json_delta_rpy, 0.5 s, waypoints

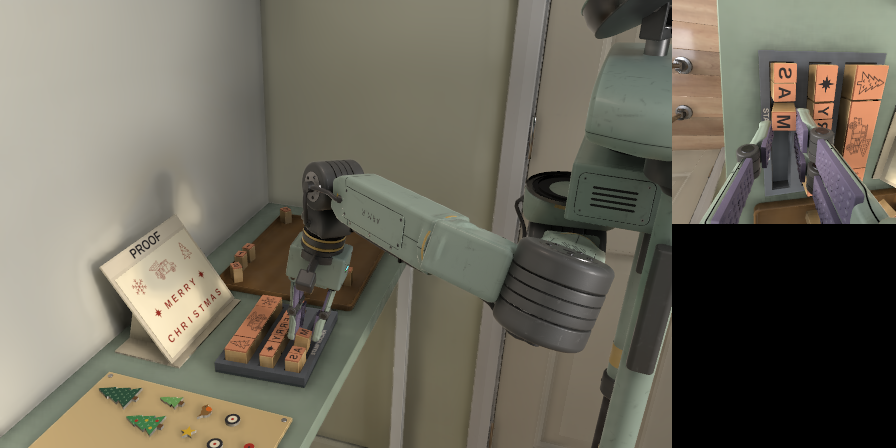R 570 178 59, 17 3 -98, 97 17 17, 21. Base. Camera 170 936 633, 38 -82 -42, -91 -42 0

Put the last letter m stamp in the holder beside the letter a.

{"arm": {"position": {"x": -1.4, "y": 0.0, "z": -6.1}, "rotation": {"roll": 0.0, "pitch": 0.0, "yaw": -0.5}, "grip": 0.00}, "base": {"forward": 0.1, "left": 0.0, "turn_left": 0.0}}
